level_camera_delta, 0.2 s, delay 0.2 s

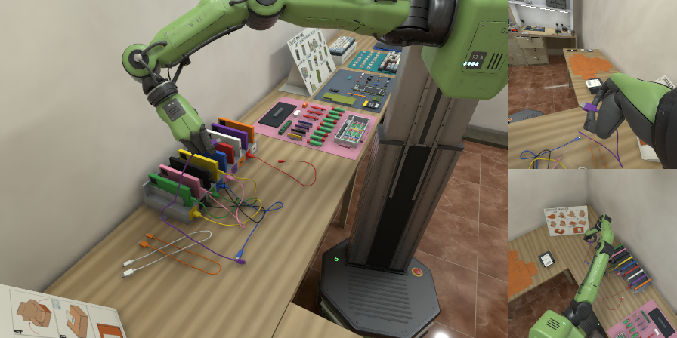R -106 417 592, 37 92 16, 41 0 -91, 4, tips 19 33 106, 18 59 108, 7 45 63, -10 43 56. Base. Camera 789, -2 63 78, 100 2 0

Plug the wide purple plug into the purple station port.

R503496498499501498496t501508497i502491495m500500500r500500500 B500500500
